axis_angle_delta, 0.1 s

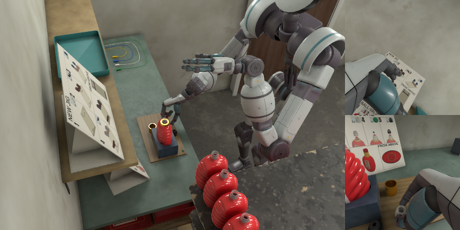R 649 -141 849, 35 36 -86, 73 -68 1, 10, tips 22 35 153, 24 77 155, 9 54 93. L 633 24 1384, 61 -78 -14, -77 -54 -35, 119, tips 21 14 152, 30 -130 154, 6 -130 154. Base. Camera 1239 911 2188, -34 -59 -73, -88 48 3

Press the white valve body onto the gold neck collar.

right position: 0.0 0.0 1.1; gripper: 0.0; thumb: -0.1 0.5 0.0; index: 0.0 -0.5 0.0; middle: 0.0 0.0 0.0
base: 0.0 0.0 0.0
